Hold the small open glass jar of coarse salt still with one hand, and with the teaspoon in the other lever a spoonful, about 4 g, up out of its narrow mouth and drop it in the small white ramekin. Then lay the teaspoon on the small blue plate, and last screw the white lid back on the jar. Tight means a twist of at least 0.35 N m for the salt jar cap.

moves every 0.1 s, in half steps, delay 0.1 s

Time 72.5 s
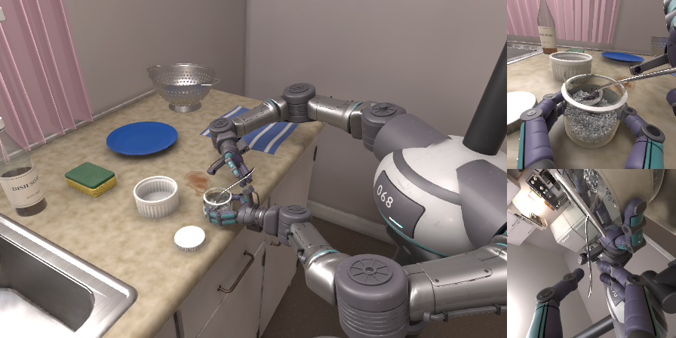C535 R497601391528507404555581521016t500486596i508513597m492514597e533587458 L486614386413514547548500588051t500533595i508470596m492470596e541591316

hold
hold
Rt500502500i500499500m500499500
Rt500506498i500496499m500496499
Rt500502500i500499500m500499500
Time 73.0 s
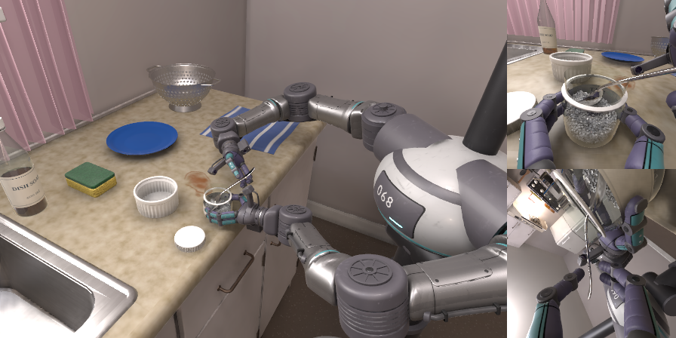C535 R497601391527507404555581521013t500488596i508512597m492513597e534587459 L486614386413514547548500588051t500533595i508470596m492470596e541591316

Rt500504500i500496500m500496500
Rt500504500i500496500m500496500
Rt500505500i500495500
Rt500505500i500495500m500495500
Rt500499500i500495500m500496500
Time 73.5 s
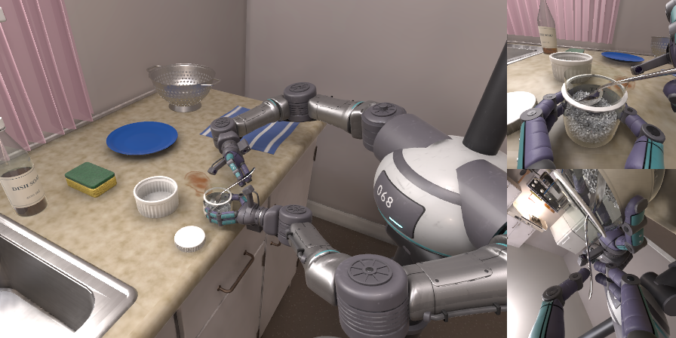C535 R497601391527507404555581521003t500493596i508507597m492508596e534587458 L486614386413514547548500588051t500533595i508470596m492470596e541591316

Ri500495500m500496500
Ri500496500m500495500
Rt500506498i500498499m500498499
Rt500512495i500494496m500495497
Rt500516492i500491494m500492495
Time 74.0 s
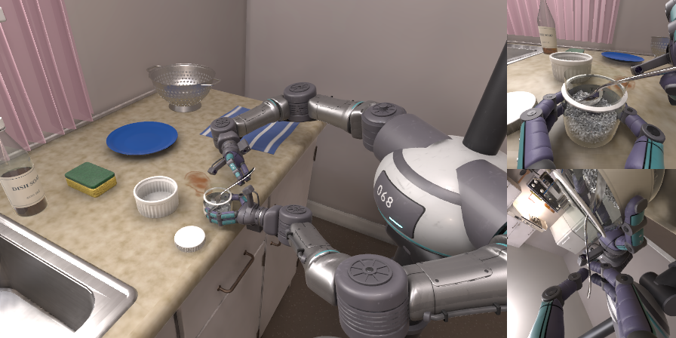C535 R497601391527507404555581521000t500493596i508504597m492504596e534587458 L486614386413514547548500588051t500532595i508470596m492470596e541591316

Rt500514493i500490494m500491495
Ri500490495
hold
hold
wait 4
R506498498496506506500
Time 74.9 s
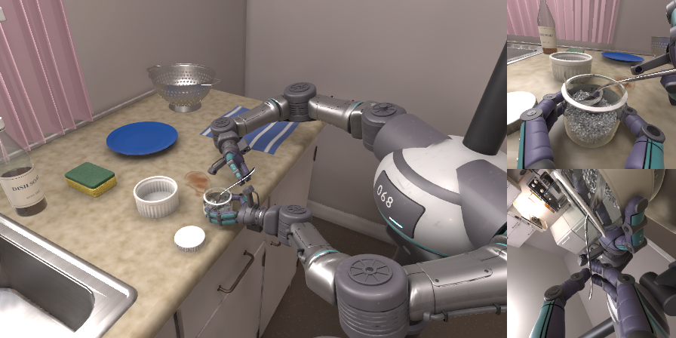C535 R497601391527507404555581521000t500494596i508504596m492503596e534587458 L486614386413514547548500588051t500533595i508470596m492470596e541591316

R510498498490510513500
R514500498489508520500
R515502500491504525500
R516500502494502527500
R518496501494500527500
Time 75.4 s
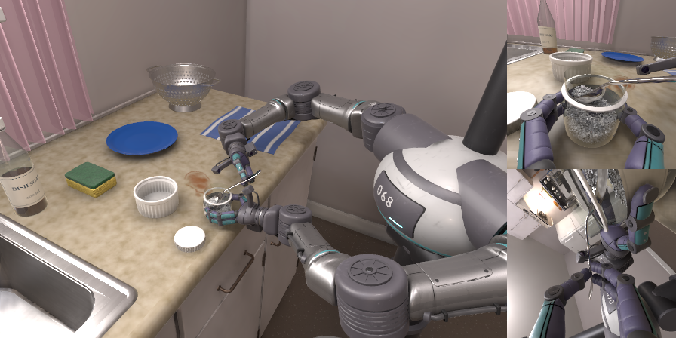C535 R500601391521504402544589513000t500495596i508504596m492504596e537587461 L486614386413514547548500588051t500533595i508470596m492470596e541591316

R518496501495500528500
R516498502495500528500
R514502503495500528500
R512506503495500528500
R510510502495500528500
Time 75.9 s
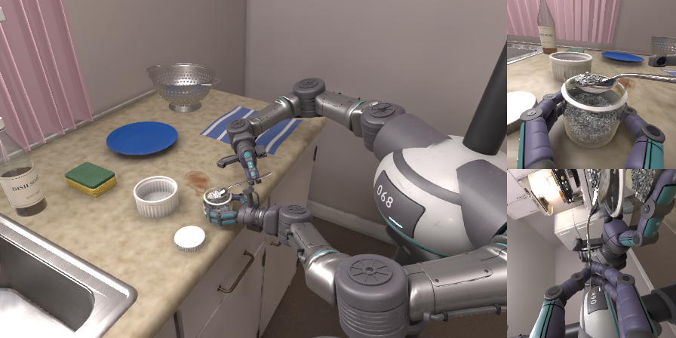C535 R505601391520504402516598507000t500495596i508504596m492503596e541585464 L486614386413514547548500588051t500533595i508470596m492470596e541591316

R507510501495500528500
R504510500495500528500
R502510499495500528500
R502510499496500526500
R502508499496500521500
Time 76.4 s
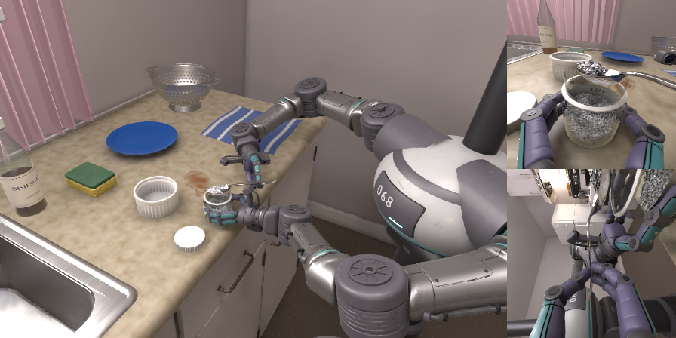C535 R506603392519504402491600503000t500495596i508504596m492503596e542586464 L486614386413514547548500588051t500533595i508470596m492470596e541591316

R503504501499500513500
R500500500500500504500
hold
hold
hold
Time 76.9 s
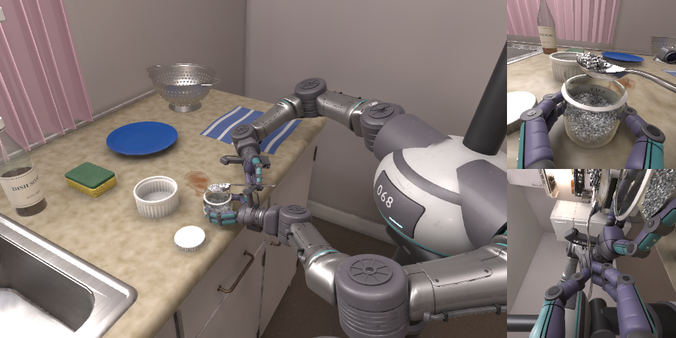C535 R506604391518505402481598501000t500495596i508504596m492503596e542586464 L486614386413514547548500588051t500533595i508470596m492470596e541591316

hold
hold
hold
R503490501504500489500
R503482501507500480500
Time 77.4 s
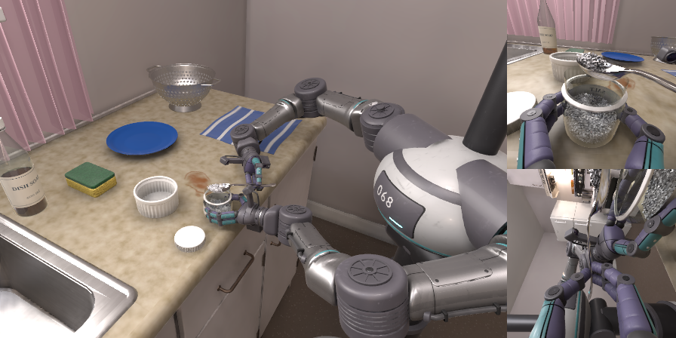C535 R506604392518505402482598502000t500495596i508504596m492503596e542585464 L486614386413514547548500588051t500533595i508470596m492470596e541591316

R503476501509500475500
R503472501512500471500
R501470502513502468500
R501470502511502469500
R497474499509500470500
